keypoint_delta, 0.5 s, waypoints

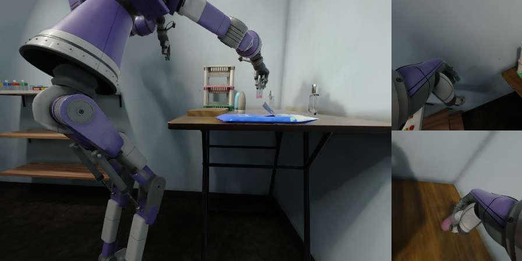R 381 -87 1073, 2 100 0, 79 -2 61, 27, tips 15 24 124, 23 66 125, 6 66 125, -10 43 56. L -195 -296 1249, 0 100 0, -2 0 -100, 43, tips 15 -18 124, 24 -75 125, 6 -76 125, -10 -40 66. Base. Camera 806, 0 16 99, 100 0 0

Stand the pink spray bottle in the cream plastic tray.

R479467515513500508488500492t501512497i499495499m500495498r500500500 L500500500501500496501500505t500500500m500500500r500500500 B500500500
